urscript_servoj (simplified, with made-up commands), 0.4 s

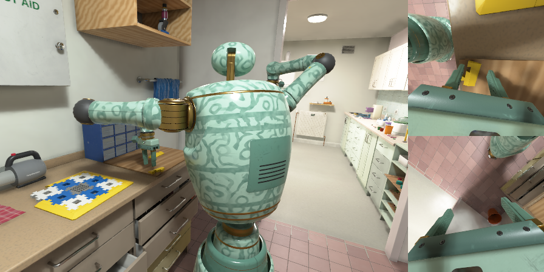R joints 35 137 -19 114 163 -99 34, 327 -467 328, 0 0 -100, 0 100 0, 110. L joints 102 55 -104 121 117 -94 24, 416 227 58, -11 -3 -99, 93 35 -11, 53. Torso joints 236. Base. Camera -564 515 445, 83 -50 -24, -51 -86 4
right: servoj([0.6148, 2.3900, -0.3389, 1.9907, 2.8530, -1.7283, 0.5876])
right: rq_move(0)
left: servoj([1.7816, 0.9524, -1.8224, 2.1065, 2.0343, -1.6375, 0.4219])
left: rq_move(133)
set_torso([0.236])
set_base([0.000, 0.000, 0.0000])

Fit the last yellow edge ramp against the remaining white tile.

right: servoj([0.6183, 2.3928, -0.3388, 1.9892, 2.8583, -1.7317, 0.5866])
left: servoj([1.7889, 0.7854, -1.8382, 2.0496, 2.0419, -1.5870, 0.4848])
set_torso([0.235])
set_base([0.000, 0.000, -0.0002])
